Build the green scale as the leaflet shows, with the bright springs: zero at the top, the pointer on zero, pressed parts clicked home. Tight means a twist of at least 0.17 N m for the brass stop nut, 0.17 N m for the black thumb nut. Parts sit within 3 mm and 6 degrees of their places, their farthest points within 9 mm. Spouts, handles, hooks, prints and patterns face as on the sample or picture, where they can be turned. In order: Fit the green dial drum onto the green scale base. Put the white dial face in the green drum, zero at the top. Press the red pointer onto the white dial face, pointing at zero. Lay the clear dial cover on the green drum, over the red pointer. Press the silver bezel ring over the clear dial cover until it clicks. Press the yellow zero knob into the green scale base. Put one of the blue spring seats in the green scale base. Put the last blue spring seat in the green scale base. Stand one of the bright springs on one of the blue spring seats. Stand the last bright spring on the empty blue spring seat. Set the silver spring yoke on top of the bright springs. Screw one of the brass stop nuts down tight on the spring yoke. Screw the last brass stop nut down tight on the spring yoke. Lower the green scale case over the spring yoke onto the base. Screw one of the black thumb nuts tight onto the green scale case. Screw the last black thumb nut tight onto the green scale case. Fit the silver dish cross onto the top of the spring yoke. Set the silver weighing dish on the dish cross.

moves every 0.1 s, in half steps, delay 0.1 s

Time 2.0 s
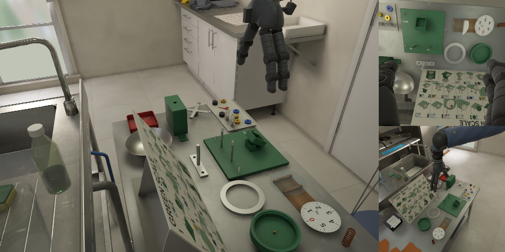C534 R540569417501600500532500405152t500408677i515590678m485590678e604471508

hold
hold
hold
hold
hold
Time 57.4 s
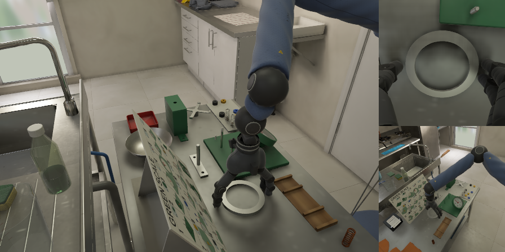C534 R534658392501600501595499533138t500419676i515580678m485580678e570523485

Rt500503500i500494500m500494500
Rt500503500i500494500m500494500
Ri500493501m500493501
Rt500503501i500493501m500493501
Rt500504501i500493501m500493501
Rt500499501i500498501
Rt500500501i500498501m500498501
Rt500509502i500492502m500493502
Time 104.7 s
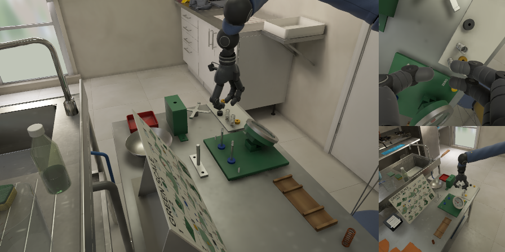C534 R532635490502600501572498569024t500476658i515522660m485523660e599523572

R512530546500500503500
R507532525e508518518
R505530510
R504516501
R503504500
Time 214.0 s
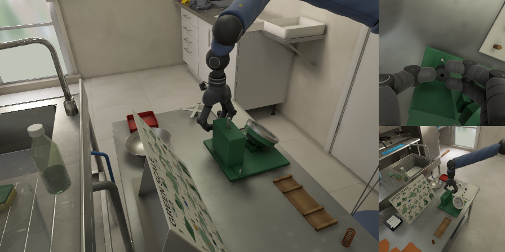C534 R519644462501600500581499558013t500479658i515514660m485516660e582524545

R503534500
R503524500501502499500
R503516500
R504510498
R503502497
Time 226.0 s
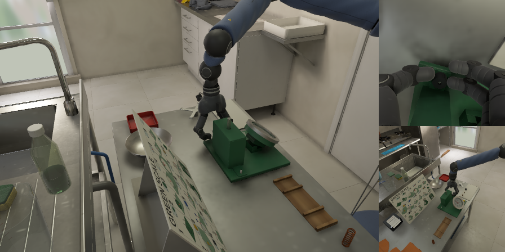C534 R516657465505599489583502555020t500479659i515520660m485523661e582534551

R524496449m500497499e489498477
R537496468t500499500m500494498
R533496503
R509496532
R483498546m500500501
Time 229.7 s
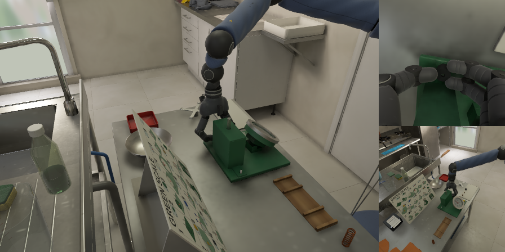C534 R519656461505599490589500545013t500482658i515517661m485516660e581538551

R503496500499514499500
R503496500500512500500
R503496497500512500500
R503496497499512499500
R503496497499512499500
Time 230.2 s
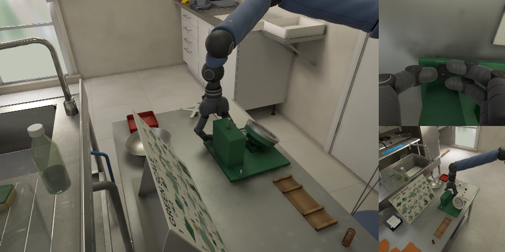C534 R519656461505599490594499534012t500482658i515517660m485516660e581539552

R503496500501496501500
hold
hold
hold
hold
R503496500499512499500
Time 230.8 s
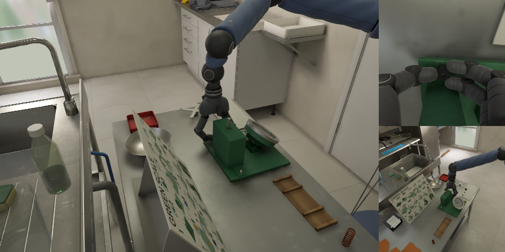C534 R519656461505599490594499535012t500481658i515517661m485516660e581539552

R501496499497522497500
hold
R503496497
R503496497500502500500
hold
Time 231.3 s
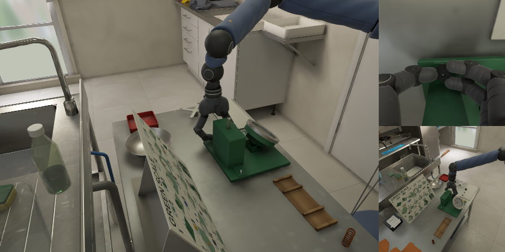C534 R519656461505599489597498526012t500482658i515516661m485516660e581541553

R503496497499504501500t500517490i500482489
R503496497500510500500
R503494497500514500500
R503494497500510500500
R503496497
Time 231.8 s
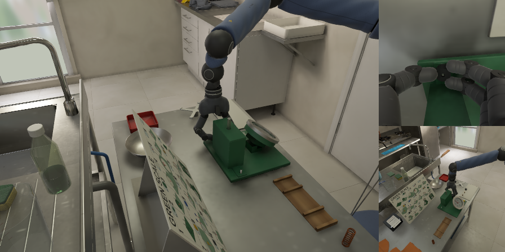C534 R519656461505599489598498520012t500481658i515516660m485516660e581541553

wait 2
Rt500509495i500491495m500491495
Rt500501500i500499500m500499500
Rt500498500i500501500m500501500
Rt500497500i500503500m500503500
R503498500t500496500i500504500m500504500
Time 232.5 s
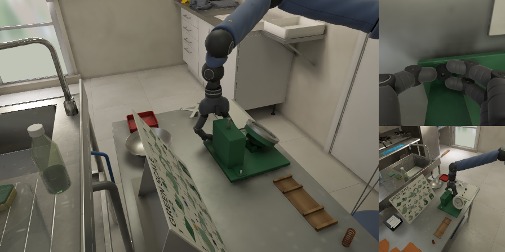C534 R519656461505599489598497518014t500480658i515517661m485517661e581541553

hold
Ri500503500m500503500
hold
R503494500t500498500i500503499m500503499
R503486500500504500500t500497500i500503499m500503499
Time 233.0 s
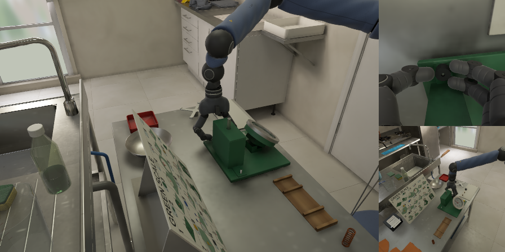C534 R519656461504599489598498518023t500476658i515522661m485522660e581541553

R503478506500510500500m500503500
R507480519501520501500
R510488533501530501500
R512492549503546500500e522508541
R513494560504562501500e526506545
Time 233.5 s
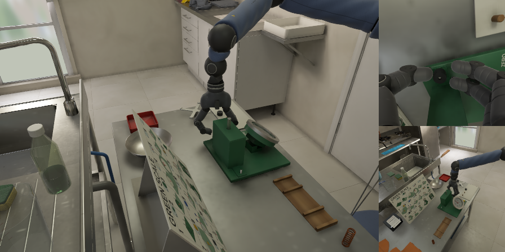C534 R520653468501599490600498494028t500474658i515524660m485524660e585541561

R513494563506570500500
R516494560504572498500
R514494556504572498500e524492533
R513496557504572498500e523484526
R513492555506574497500e520498526
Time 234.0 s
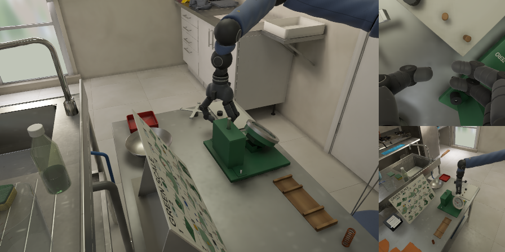C534 R523652485496600495574499432028t500474658i515524660m485524660e593541572

R513494555504574496500e518512527
R511494556504574496500e518506525
R513494557503572497500e521490522
R515494562503572497500e526494528
R515492564501570496500e524506530
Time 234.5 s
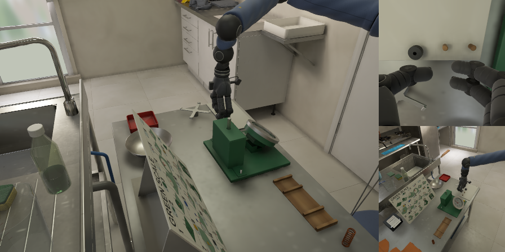C534 R526651500497600499519500402028t500474658i515524660m485524660e598541578

R513496557501556496500e521512527
R510498546501542496500
R507506528501528499500
R503512511500516500500
R503508503
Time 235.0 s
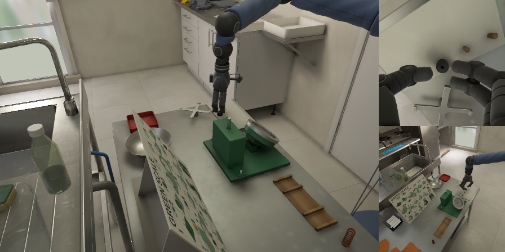C534 R528653513500600500475500403028t500474658i515524660m485524660e605543586

hold
hold
R500510497
R498524496
R500526497
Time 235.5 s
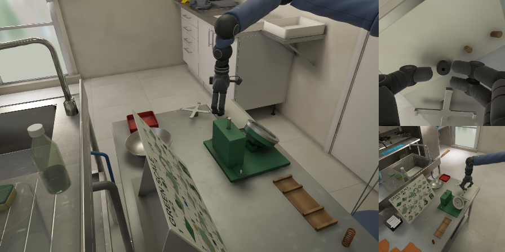C534 R528656512500600500475500403028t500474658i515524660m485524660e604545586

R501520499
R504510498
hold
hold
R501496499
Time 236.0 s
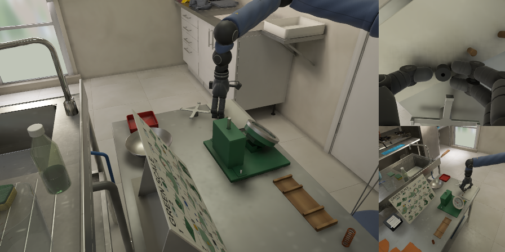C534 R528660512500600500475500403028t500474658i515524660m485524660e603546586

Rt500506500i500496500m500496500
Ri500495500m500495500
Rt500506500m500495500
Ri500495500m500495500
Rt500502500i500495500m500495500
Rt500497500i500499500m500495500
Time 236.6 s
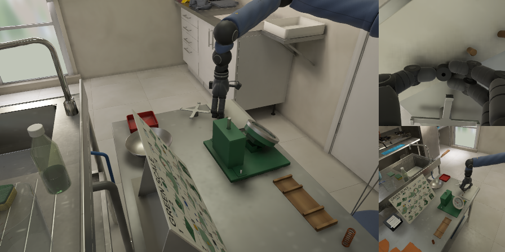C534 R528660512500600500475500403016t500480658i515519660m485518660e603546585

Ri500501500m500495500
Rm500495500
Rt500502499i500498499m500500499
Rt500504499i500497499m500500499
R501494499
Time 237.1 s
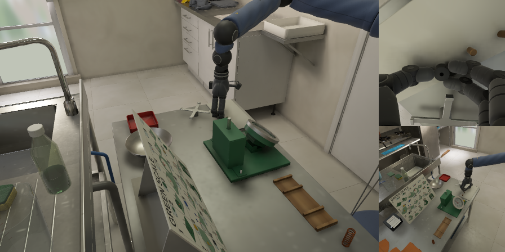C534 R528660512500600500475500403016t500478658i515518660m485514660e603546585

R503478497500502500500t500502500
R503456494500504500500m500498499e500482494
R505432480500506500500t500502500i500498499
R507418463500510500500t500502499
R508424440501512499500i500497499e481446464
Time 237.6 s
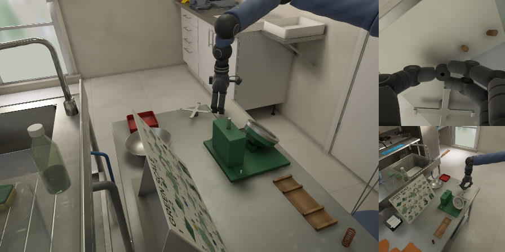C534 R528649509500600500472500404014t500479658i515517660m485515660e603541584

R507436423501512499500t500503499m500497499e473436449
R508442410500514500500e473432441
R512448406500516500500e471442436
R512448403500516500500t500503499i500496499m500496499e468456437
R513450402500516500500e470454432
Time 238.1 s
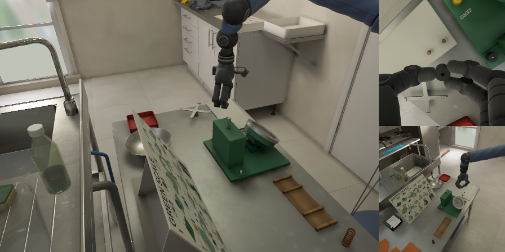C534 R530633487500600501459501409013t500480658i515517660m485514660e596523568

R512450403499518499500e476442428
R510450402499518499500e478450429
R509448403500518500500e475466432
R511452405500518500500e482458427
R512452400497518500500e489446420
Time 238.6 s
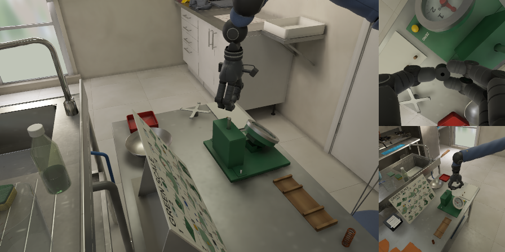C534 R532620460500600501444501417013t500480658i515516660m485514661e590509547

R513454402499518501500e486458423
R513462399500518500500e479478422
R512480397499518499500e475494421
R510504399500516500500e470506422
R511526405499516501500e468518425
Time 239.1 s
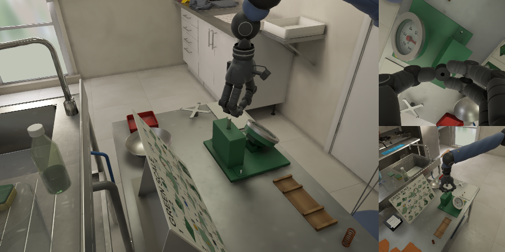C534 R535612432500600501430501428013t500480658i515516660m485514661e584501524

R510558423499516501500e464538438
R507580444499514501500e464552457
R505590467497512500500e466558472
R505590480497510500500e471558485
R504574493499508501500e477550493
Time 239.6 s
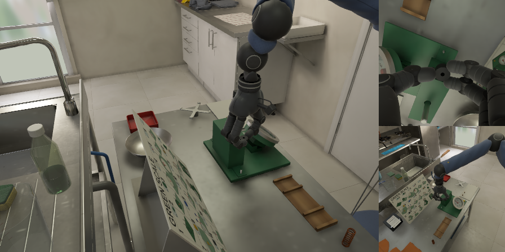C534 R536632416500600501421501438013t500480658i515516660m485514661e576513512

R503552497e484538497
R503526500e492522500
hold
hold
hold
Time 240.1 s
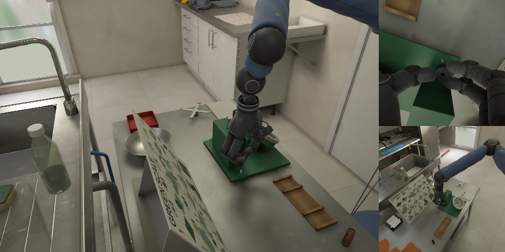C534 R536642415500600501420500440013t500480658i515516660m485514661e574517511

R501510499499500501500
R501526499497502503500
R503536500496502504500
R503538500497500506500
R503534500
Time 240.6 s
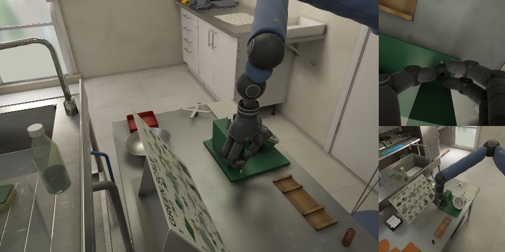C534 R536648416498600499419497441013t500480658i515516660m485514661e572522513

R504526498497500503500e494518500
R503516497
R503508500
R503504500
hold
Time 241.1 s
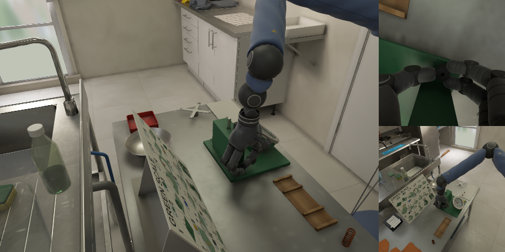C534 R536654415496600497419495441013t500480658i515516660m485514661e572524513

hold
hold
R501500499
R500504500
R503506500500504500500
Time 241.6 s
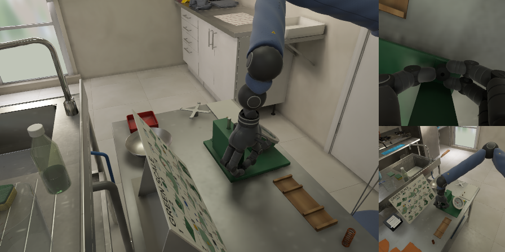C534 R536655415496600497419495441013t500480658i515516660m485514661e572525513

R503504500500510500500
hold
hold
R503502497516500501500i500497498m500498498
R504504498530500500500t500501500i500499500m500499500
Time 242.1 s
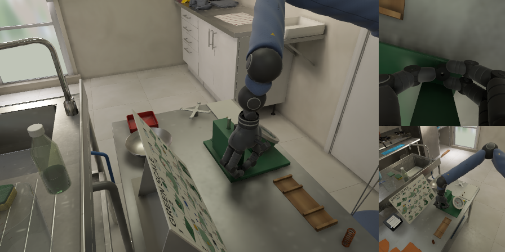C534 R536656416496600499417496445013t500480658i515516660m485514660e571526513

R504502496523500499500t500499500i500501500m500501500
R501502499t500498500i500502500m500502500
R489500506t500497500i500503500m500503500
R480500504501500501500
R500498479e497500470
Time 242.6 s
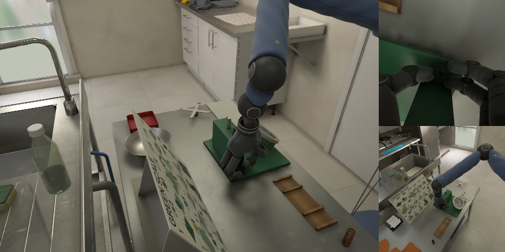C534 R534657416496599512417503445021t500474659i515519660m485516660e570524500

R526496456e498498460
R537496468e499500480
R534498501t500504498
R509496535t500503499m500502500
R483498549
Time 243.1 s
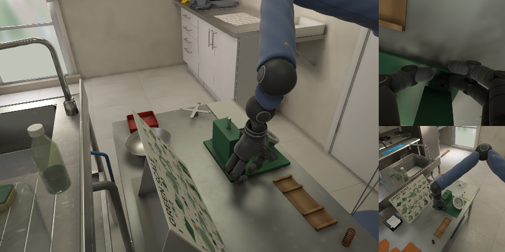C534 R540656412496599512417503444023t500476658i515520660m485524662e570523497

R470500530t500502500m500494497
R471498496
R495498466m500499499e497502465
R524496452t500501500
R538498467t500505499
